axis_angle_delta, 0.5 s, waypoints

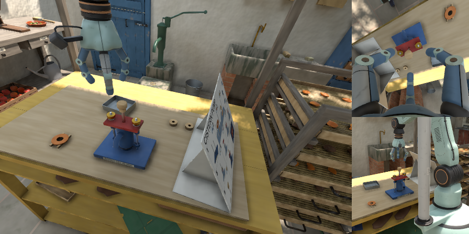R 445 37 321, -1 -1 -100, 82 58 -1, 75, tips 0 -45 147, 40 23 147, -40 23 147. Base. Camera 85 -206 547, 77 10 -63, 21 -97 11

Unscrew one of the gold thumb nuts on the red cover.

position: 2.0 2.0 -3.2; rotation: -0.01 0.01 -1.00 20.4; gripper: 3.9; thumb: 0.0 1.7 -0.1; index: -1.6 -0.9 -0.1; middle: 1.6 -0.9 -0.1
base: 0.0 0.0 0.0
